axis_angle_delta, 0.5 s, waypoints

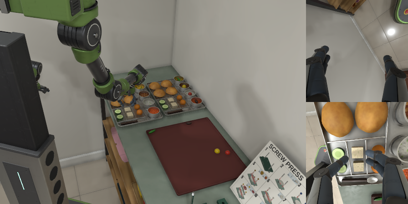R 545 -222 912, 9 6 -99, 57 -82 0, 41, tips 0 -29 146, 12 28 147, -12 29 147. L 414 294 927, 37 7 -93, -93 11 -36, 126, tips 0 75 145, 12 -74 147, -12 -74 147. Base. Camera -820 -727 2002, 78 20 -59, 26 -96 3

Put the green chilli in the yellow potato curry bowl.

right position: -0.6 -0.8 1.6; rotation: -0.09 -0.84 0.54 8.2; gripper: 3.5; thumb: 0.0 0.2 -0.1; index: 0.0 -0.3 0.0; middle: 0.0 -0.3 0.0
left position: 0.0 0.0 0.0
base: 0.0 0.0 0.0
